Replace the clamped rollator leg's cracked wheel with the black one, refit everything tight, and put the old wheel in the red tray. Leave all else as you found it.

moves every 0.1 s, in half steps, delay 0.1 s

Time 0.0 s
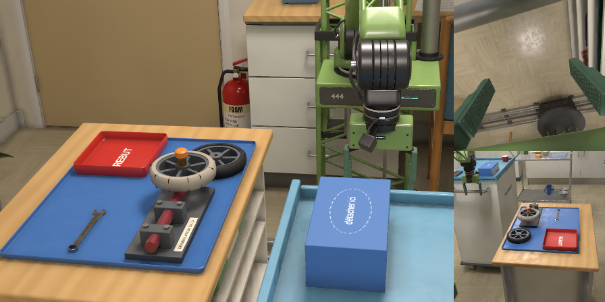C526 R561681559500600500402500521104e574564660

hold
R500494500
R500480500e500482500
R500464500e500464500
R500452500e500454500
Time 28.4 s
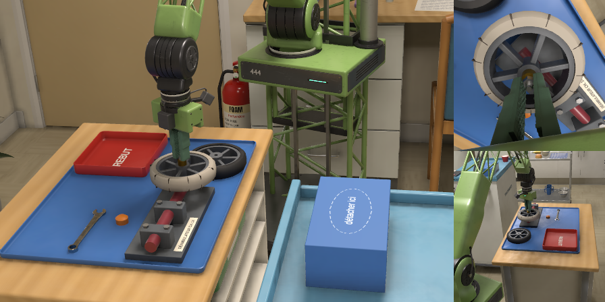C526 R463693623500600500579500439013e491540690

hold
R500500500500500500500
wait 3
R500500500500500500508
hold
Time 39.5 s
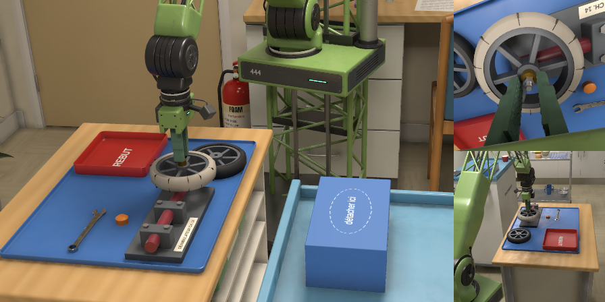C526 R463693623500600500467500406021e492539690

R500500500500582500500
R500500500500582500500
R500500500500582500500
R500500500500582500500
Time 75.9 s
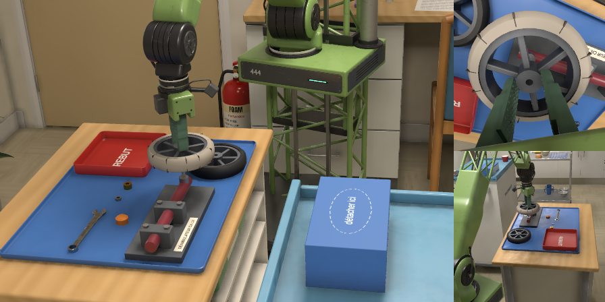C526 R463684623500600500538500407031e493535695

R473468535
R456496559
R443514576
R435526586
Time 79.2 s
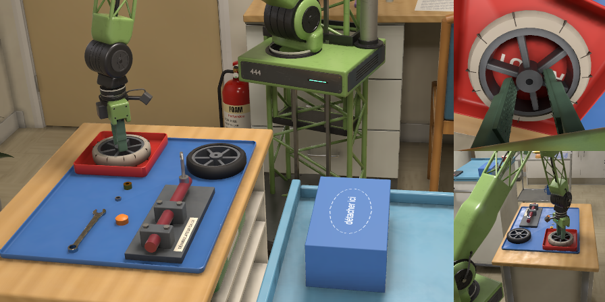C526 R419711682500600500538500407037e452542714

R504470499500500500507
R521460495
R542462486
R571468478
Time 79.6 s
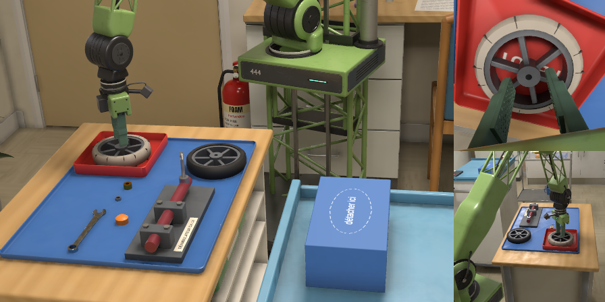C526 R421706681500600500537500407044e455538716

R594482471
R606494468
R606500468
R606504468
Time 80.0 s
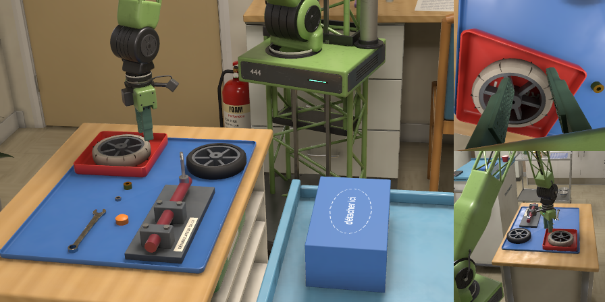C526 R440701676500600500538500407044e469532712

R605508466
R606510468
R602512469
R588510474
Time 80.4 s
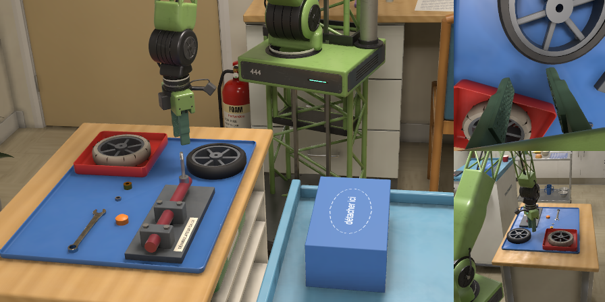C526 R465703668499600500537501407044e487531702

R573508477
R550508485
R531506491
R514502497
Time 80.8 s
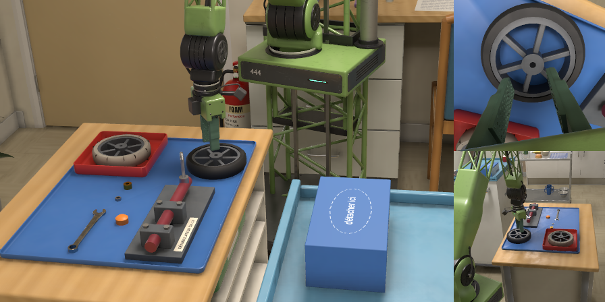C526 R479705664499600500538500407044e494532698

R504500499
hold
hold
R500516498500500500493
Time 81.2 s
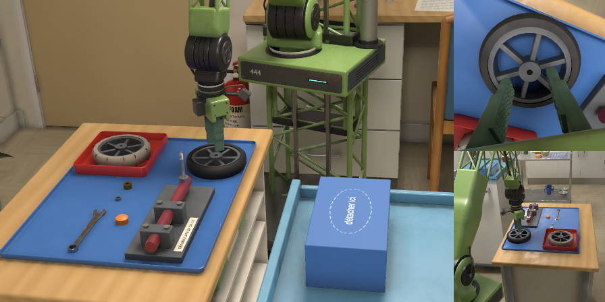C526 R480705663500600500537500407044e495532697

R498532498
R498536498
R500526500
R500516500
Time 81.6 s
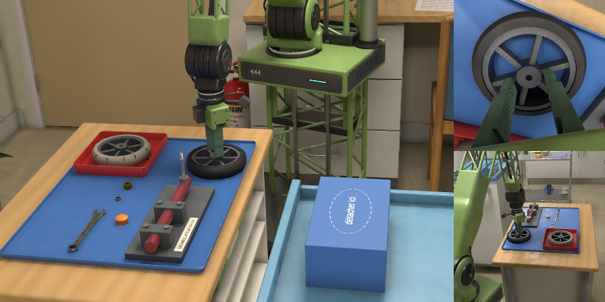C526 R480710663500600500537500407037e493536693

hold
hold
R500500500500500500463
hold
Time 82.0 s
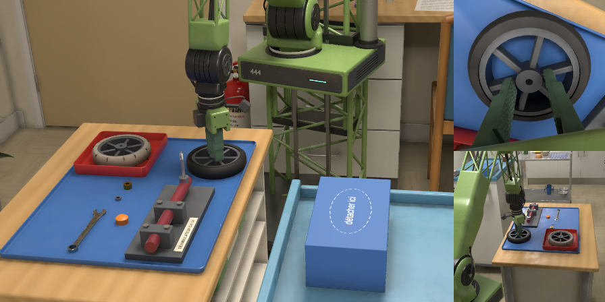C526 R480712663500600500537500407037e492538692

hold
hold
hold
hold
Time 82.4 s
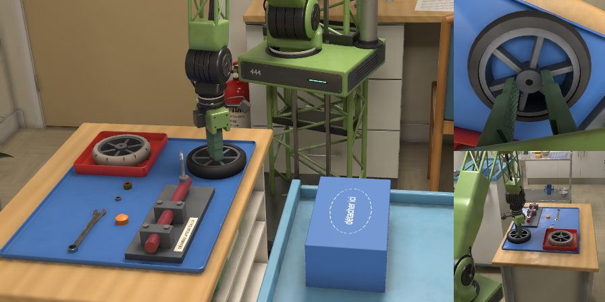C526 R480712663500600500537500407030e492538692

hold
hold
R500488500
R500472500
R500446498
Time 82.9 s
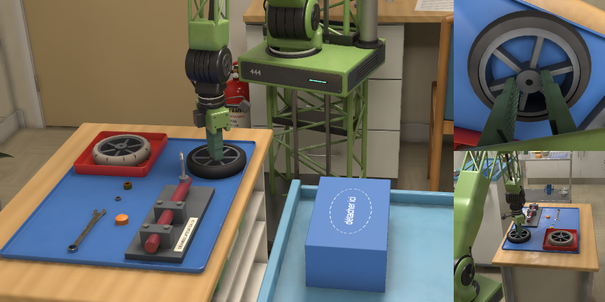C526 R480712663500600500537500407030e493537692

R498424492
R492408483
R487406470
R479416451
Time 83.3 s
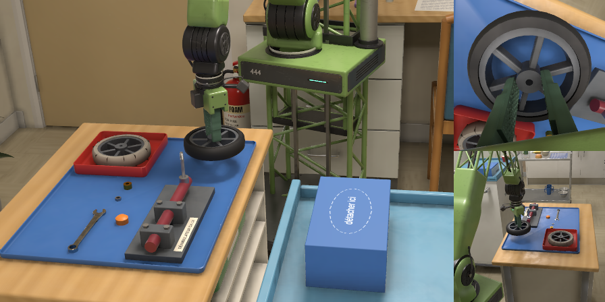C526 R479697661500600500537500407030e497527703

R474428438
R466446424
R462462414
R461482408
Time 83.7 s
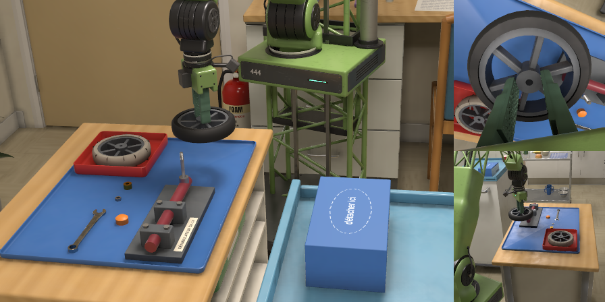C526 R474681648500600501537500407030e500522709

R462496412
R468504423
R474508438
R483506459
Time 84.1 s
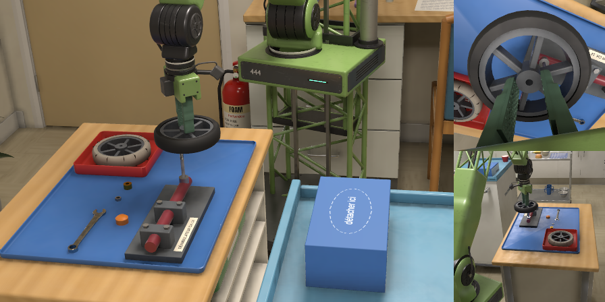C526 R466679630500600501537501407030e496529700

R488506476
R495502489
hold
hold
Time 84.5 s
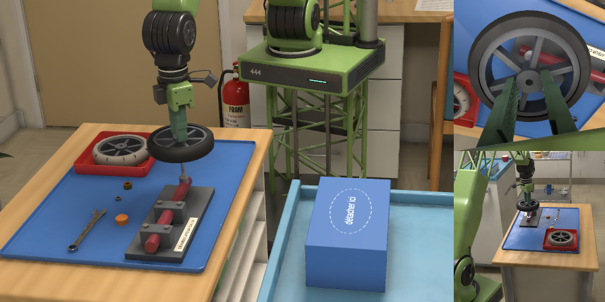C526 R463680623500600500537500407030e494533696

hold
hold
R500500500
R498504500
R498508500
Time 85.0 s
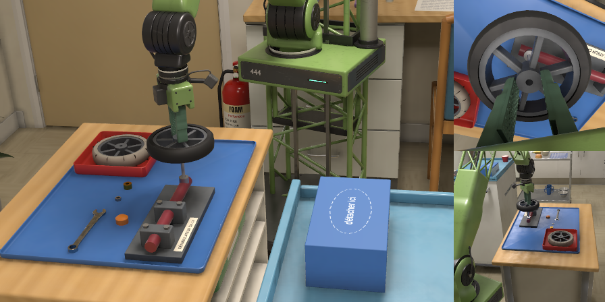C526 R463680623500600500537500407030e494533696

R500508500
R500508500
R500510500
R500510500
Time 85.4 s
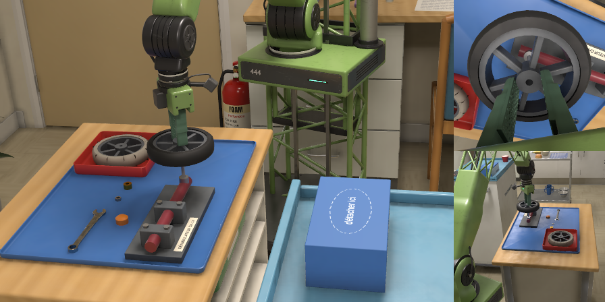C526 R463683623500600500537500407030e494534695

R500510500
R500510500
R500510500
R500510500500498500500
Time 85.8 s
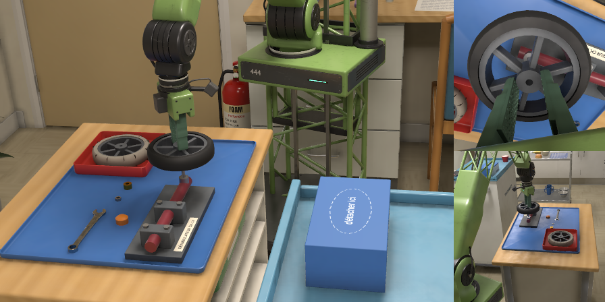C526 R463685623500600500537500407030e493536694

R500506500500486500500
R500504500500470500500
R500502500500462500500
R500502500500462500500
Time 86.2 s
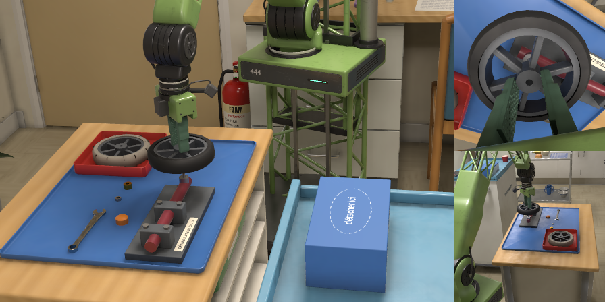C526 R463687623500600500551500414030e493536693

R500500500500464500500
R500500500500464500500
R500504500500476500500
R500508500
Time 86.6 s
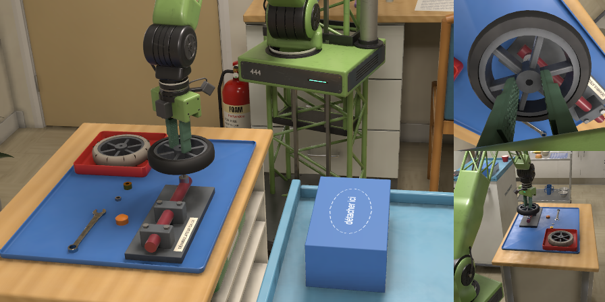C526 R463687623500600500572500431030e493536693

R500508500
R500510500
R500510500
R500510500
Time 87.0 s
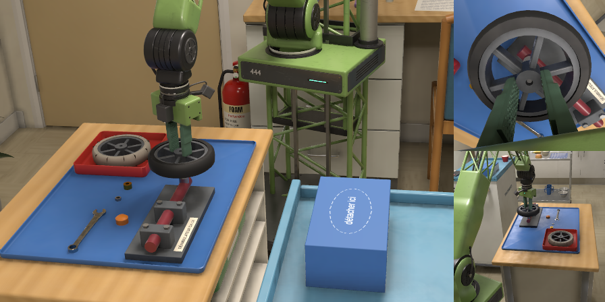C526 R463690623500600500573500432030e492538691

R500510500
R500510500
R500510500
R500510502
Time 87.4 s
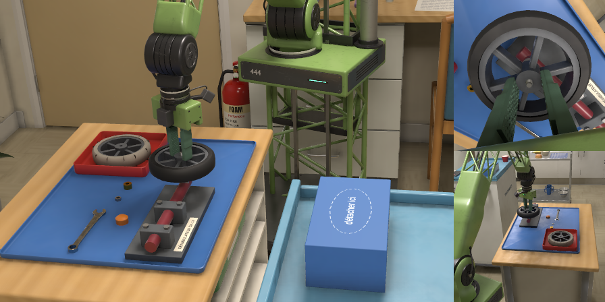C526 R463692623500600500573500432030e492539691

R500510502
R500510500
R500510500
R500510500
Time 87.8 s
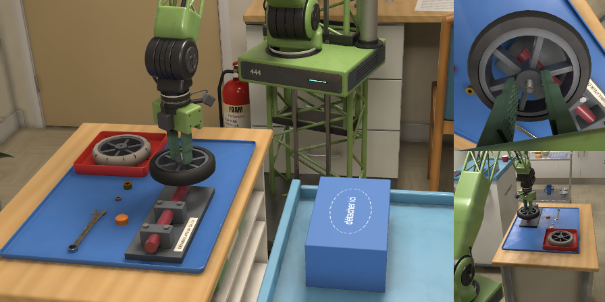C526 R463694623500600500573500432030e491540689

R500510500
R500510500
R500510500
R500506500
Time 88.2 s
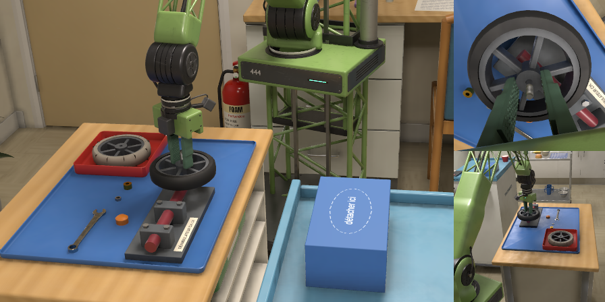C526 R463697623500600500573500432030e491542688

R500502500500500500510
R500500500500500500507
hold
hold
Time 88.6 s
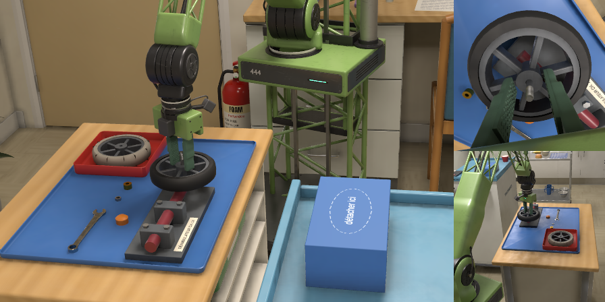C526 R463697623500600500573500432037e490542688

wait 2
R500486500
R500470500
R500450500
R498440500500500500497
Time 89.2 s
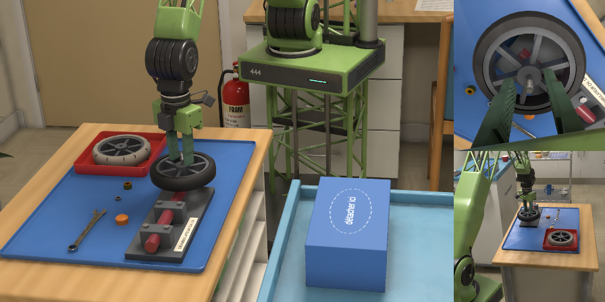C526 R463693623500600500573500432037e491540689

R487446507
R472460514
R450486526500502500500
R432508534500504500500
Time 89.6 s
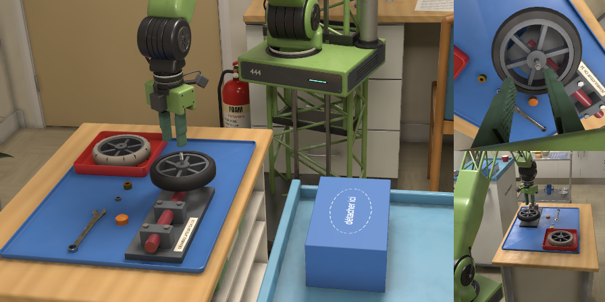C526 R459683625500600500573500431037e492534696

R421528538500504500500
R423542540500504500500
R427552539500504500500
R430560536
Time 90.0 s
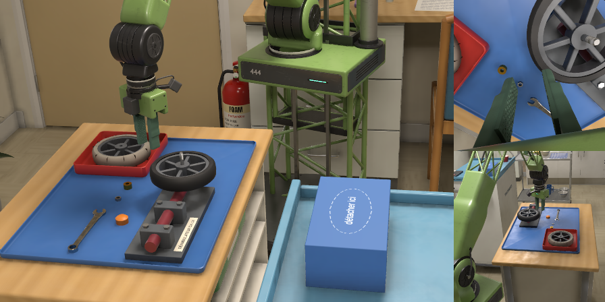C526 R442689634500600500571500429034e481537698

R440564532500502500500
R448568526500504500500
R463566519500504500500
R478556511500504502500
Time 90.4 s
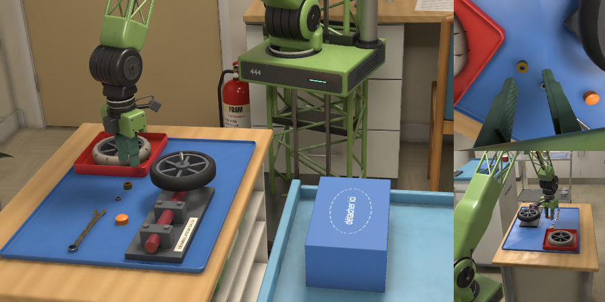C526 R430704640501600500569500428034e468545696

R491538506
R496524501500502500500
R498510500
hold
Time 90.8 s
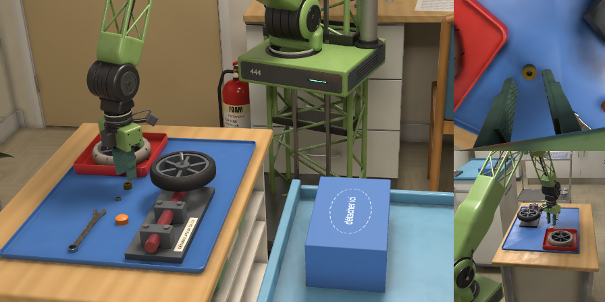C526 R427711641500600500567500426034e464551693

hold
hold
R502516500500500500494
R502532498
R502538498
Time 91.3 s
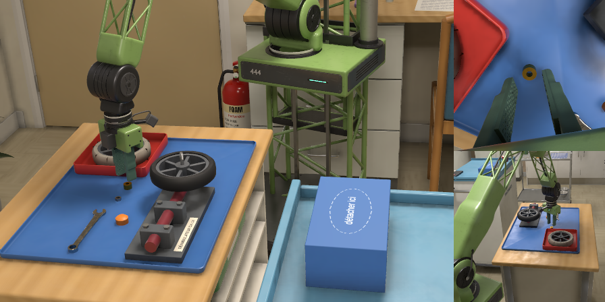C526 R428713641500600500567500426034e463552692

R500528500
R500514500
R500506500
hold
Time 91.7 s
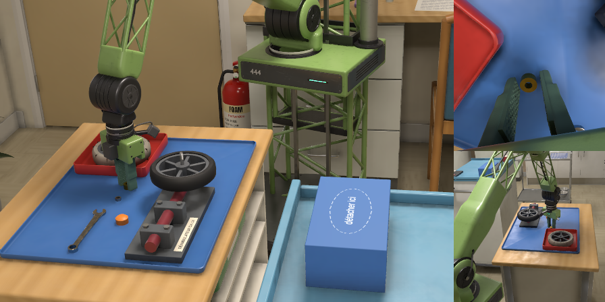C526 R428719641500600500567500426028e461556690

R500500500500500500472
hold
hold
hold
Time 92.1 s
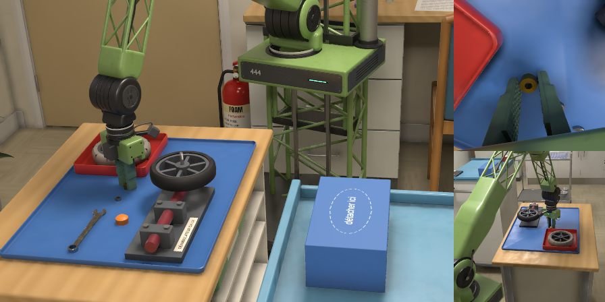C526 R428719641500600500567500426019e461556690

hold
hold
hold
hold
R500490500
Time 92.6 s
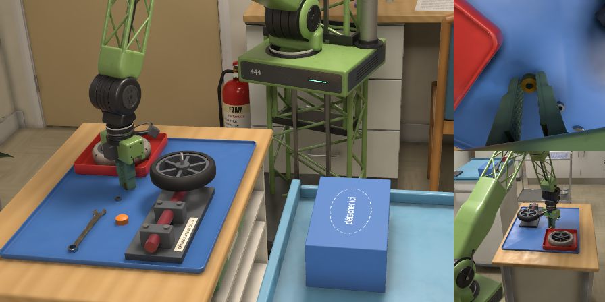C526 R428719641500600500567500426018e461556690

R500476500
R506450499
R513426493
R529412485
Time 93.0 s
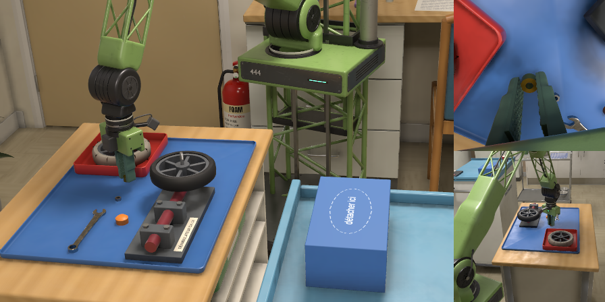C526 R429709641500600500567500426018e465549694

R546412475
R564424467
R579438462
R586456456
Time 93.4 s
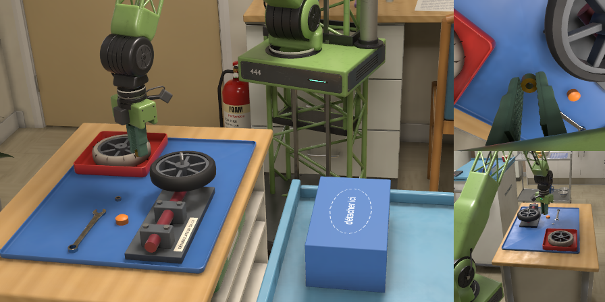C526 R440693635500600500567500426018e475541697

R588466455
R579478460
R566488467
R546496477
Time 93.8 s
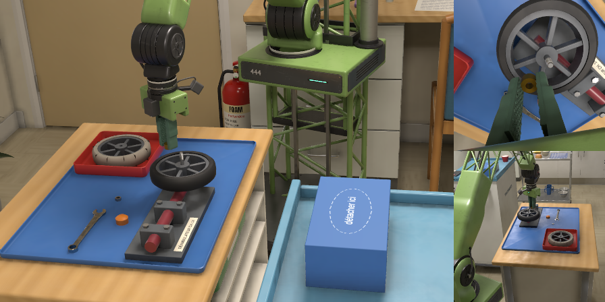C526 R460687625500600500567500426018e491536694

R528498486
R513500493
hold
hold
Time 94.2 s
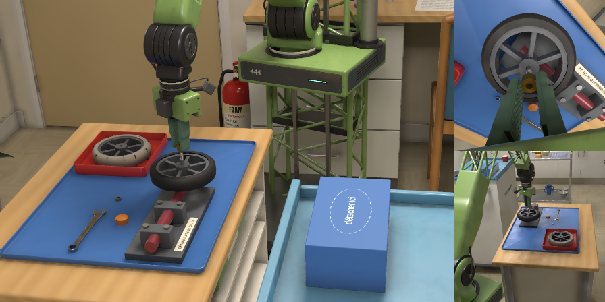C526 R463687623500600500568500426018e493536693

hold
R498500500
R498502500
R498506500
R500510500
R500510500
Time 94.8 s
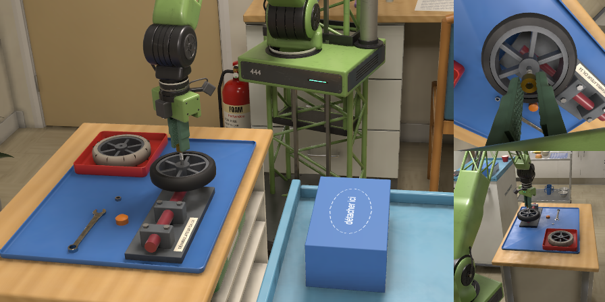C526 R463687623500600500567500426018e493536693

R500510500
R500512500
R500512500
R500510500
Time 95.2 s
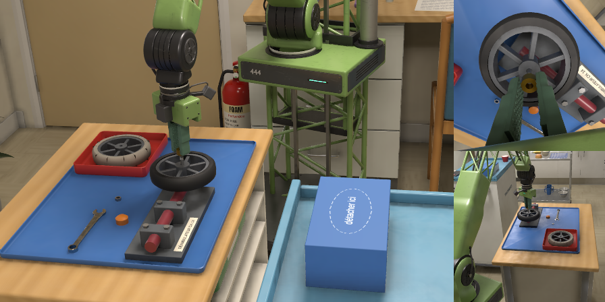C526 R463690623500600500567500426018e492538692

R500510500
R500512500
R500510500500508500500
R500506500500524500500
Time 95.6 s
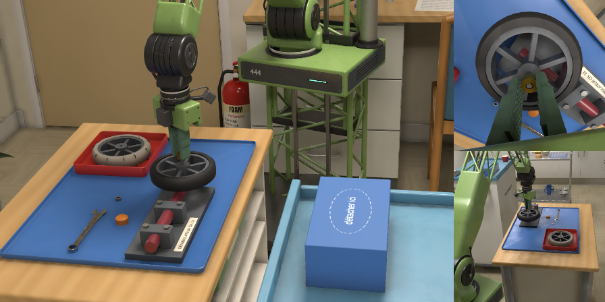C526 R463692623500600500567500426018e492539690

R500504500500534500500
R500504500500538500500
R500504500500538500500
R500504500500538500500
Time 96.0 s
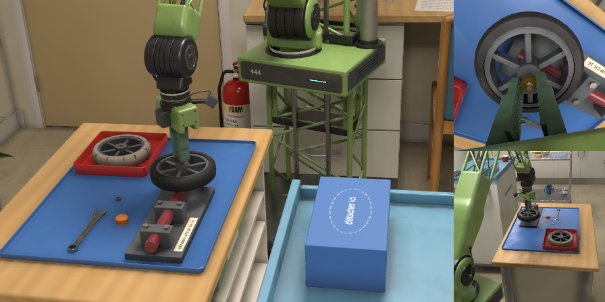C526 R463693623500600500549500413018e491540690

R500508500500530500500
R500512500500514500500
R500516500500504500500
R500500500500500500500
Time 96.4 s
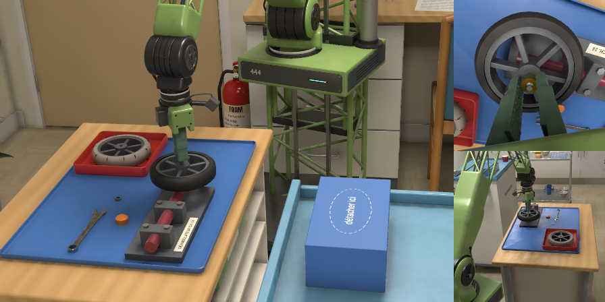C526 R463693623500600500531500405018e491540690

hold
hold
hold
hold
hold
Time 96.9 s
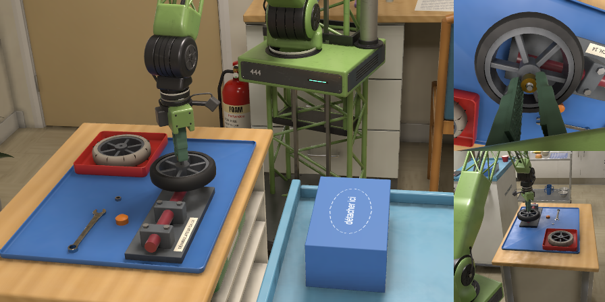C526 R463693623500600500530500405018e491539690

hold
R500498500
R502496500500506500500
R502498500500520500500
R500502500500532500500
R500504500500538500500
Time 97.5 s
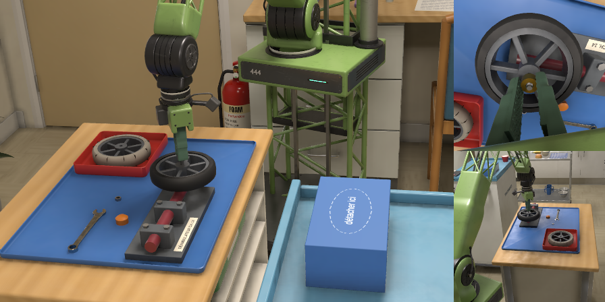C526 R463693623500600500521500402018e492539690

R500502500500538500500
R500502500500538500500
R500502500500538500500
R500502500500538500500
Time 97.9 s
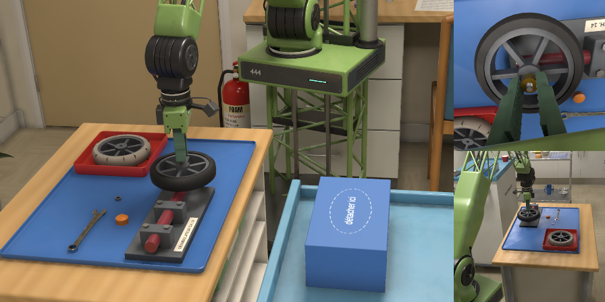C526 R463693623500600500492500400018e491539690

R500502500500538500500
R500500500500538500500
R500502500500532500500
R500504500500518500500
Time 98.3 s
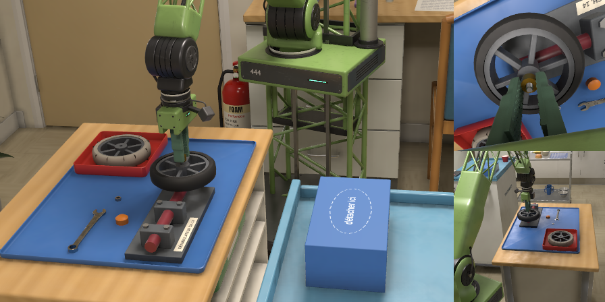C526 R463693623500600500464500407018e491540690

R500508500
R500510500
R500510500
R500506500
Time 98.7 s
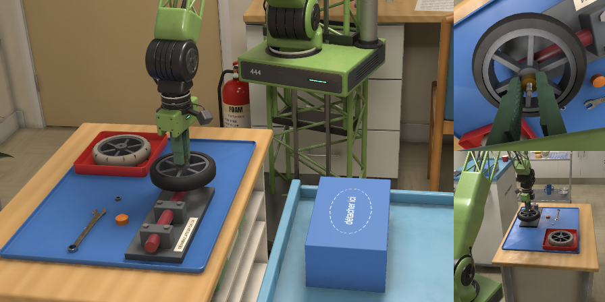C526 R463695623500600500459500409018e491541689

hold
hold
R500500500500500500510
hold
hold
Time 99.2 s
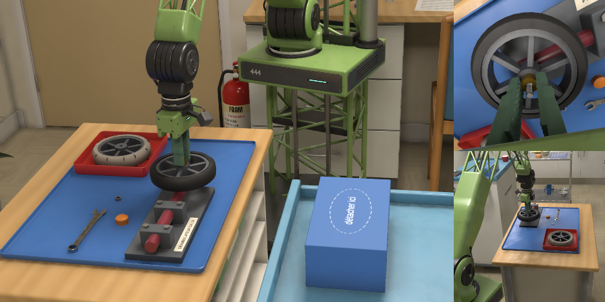C526 R463696623500600500460500409027e491541689

hold
hold
hold
R500488500
R500476500
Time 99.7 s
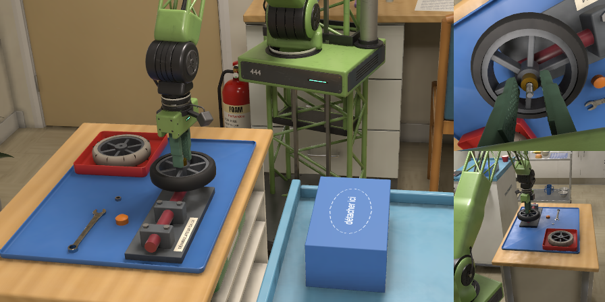C526 R463696623500600500460500409029e491541689

R500458500
R498448500500500500497
R486450503500492500500
R472466502500482500500
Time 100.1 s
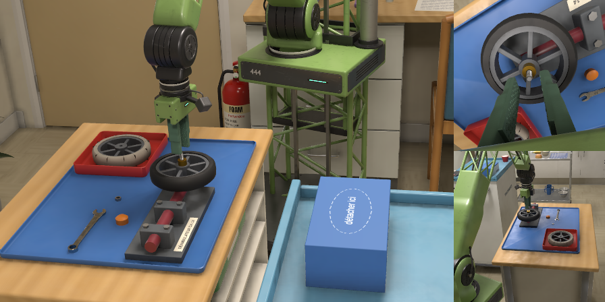C526 R462685624500600499462499408026e493535694

R448496504502474500500
R430516508500470500500
R418536510500468500500
R416546509500466500500
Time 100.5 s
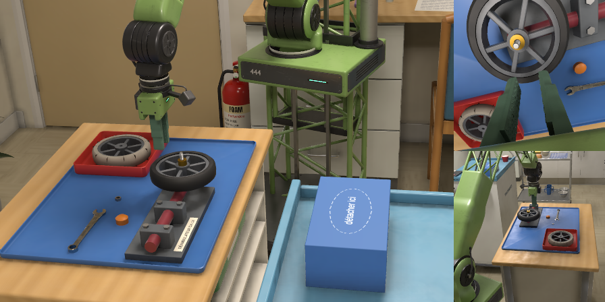C526 R450686625500600500479500402026e487537695

R418556508500466500500
R424562509500466500500
R430562508498466502500
R438564506498466502500
